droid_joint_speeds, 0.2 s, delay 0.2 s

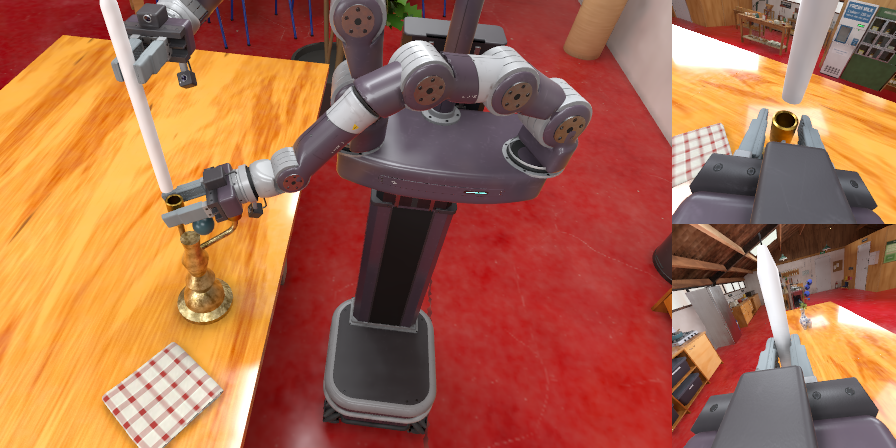R joints 86 6 9 119 -86 -87 48, 307 -505 529, 100 -2 1, -2 -100 -3, 20. L joints -70 60 10 65 0 -30 0, 312 -500 263, 33 -91 -26, -94 -34 0, 44. Torso joints 920. Camera 873 -183 871, -68 -3 -73, -10 99 6

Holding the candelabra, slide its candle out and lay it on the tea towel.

[-0.23, -0.01, 0.02, 0.02, 0.23, 0.22, -0.04, 1.00, 0.00, -0.04, 0.00, 0.02, 0.00, 0.02, 0.00, 0.53, 0.000]
